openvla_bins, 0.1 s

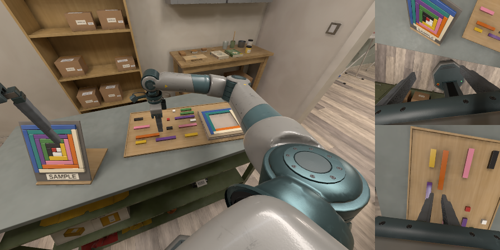R -142 12 720, 0 72 69, -19 -68 71, 23. L -376 62 304, 0 72 69, 77 -44 46, 128. Base. Head -40 44. Camera 1440, 0 -72 -70

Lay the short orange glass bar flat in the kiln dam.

115 133 131 128 128 128 45 128 128 128 128 128 128 255 128 128 128 128 128
